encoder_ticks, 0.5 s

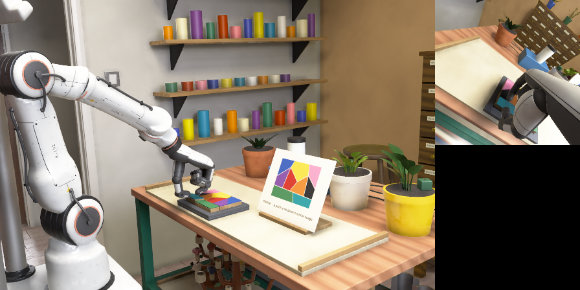R joints -19 -19 138 -31 31 27, 477 127 44, 0 1 -100, 100 3 1, 9, tips 24 44 155, 25 85 157, 9 64 89, -15 60 80, -31 59 72. Torso joints 385. Base. Camera -204 -1054 483, 54 82 -20, 83 -56 -4
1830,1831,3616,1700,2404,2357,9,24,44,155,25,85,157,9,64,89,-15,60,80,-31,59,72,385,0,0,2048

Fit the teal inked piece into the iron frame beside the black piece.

1829,1829,3615,1699,2405,2356,10,24,43,155,25,86,157,9,64,89,-15,61,80,-30,59,73,385,0,0,2048
